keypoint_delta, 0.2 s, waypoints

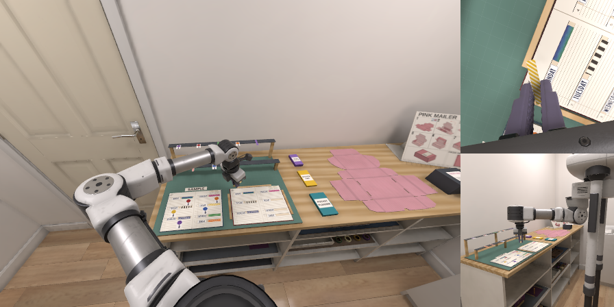R 26 561 473, 16 98 13, 64 0 -76, 10. Base. Camera 1479, 0 63 78, 100 0 0

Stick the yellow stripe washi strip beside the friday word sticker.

R560508489512500492499500494 B500500500
